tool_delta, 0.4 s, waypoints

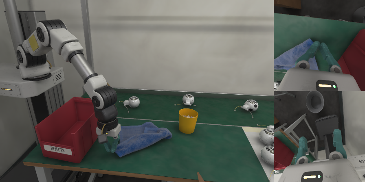R -679 309 569, 0 100 0, -97 0 24, 72. L -91 449 526, 6 100 -5, -95 8 30, 0. Camera 490, 0 40 92, 100 0 0

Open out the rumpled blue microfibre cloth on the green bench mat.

R499500500500500500500 L505505513499499503500
